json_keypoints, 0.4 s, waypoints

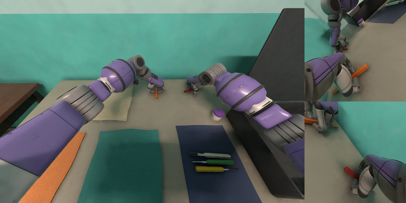R 655 -242 -3, 6 -18 -98, 95 31 0, 5, tips 17 32 107, 18 60 108, 6 44 74, -10 40 66. L 638 -26 -3, 11 0 -99, -1 100 0, 5, tips 17 -31 107, 18 -60 108, 6 -43 74, -10 -40 66. Base. Head 0 49. Camera 185 0 433, 66 0 -75, 0 -100 0
{"right": {"points": [647.3, -220.2, 114.7, 642.5, -246.0, -3.0, 666.6, -238.1, -3.0], "thumb": [17.1, 31.7, 106.6], "index": [18.1, 60.4, 107.5], "middle": [6.5, 43.7, 74.1], "ring": [-9.9, 40.1, 66.1]}, "left": {"points": [624.4, -25.4, 115.9, 637.4, -13.2, -3.4, 637.7, -38.2, -3.3], "thumb": [17.0, -31.5, 106.9], "index": [18.1, -59.7, 107.8], "middle": [6.4, -43.3, 74.5], "ring": [-10.0, -40.4, 65.6]}, "base": [0.0, 0.0, 0.000], "head": [0.001, 0.852]}

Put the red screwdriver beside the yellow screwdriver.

{"right": {"points": [647.3, -220.4, 112.7, 644.3, -245.7, -5.0, 663.8, -239.3, -5.1], "thumb": [18.0, 35.0, 104.9], "index": [19.1, 56.9, 105.9], "middle": [6.5, 43.7, 71.1], "ring": [-9.9, 40.1, 63.1]}, "left": {"points": [624.6, -24.7, 113.8, 637.4, -13.9, -5.5, 637.7, -35.2, -5.5], "thumb": [18.2, -33.6, 105.0], "index": [18.7, -57.2, 106.4], "middle": [6.3, -43.3, 72.0], "ring": [-10.0, -40.4, 62.6]}}
